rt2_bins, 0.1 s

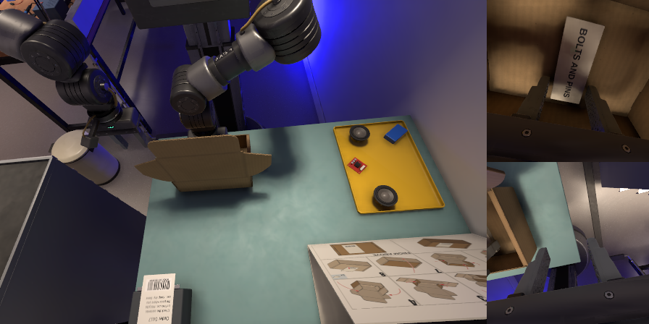R 490 -173 995, 0 0 -100, 1 -100 0, 50. L 478 33 877, 0 0 -100, 1 -100 0, 48. Base. Camera 871 170 1522, -49 -6 -87, 3 100 -9

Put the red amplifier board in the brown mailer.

0 128 128 128 128 128 128 138 128 129 147 128 128 128 143 128 128 128
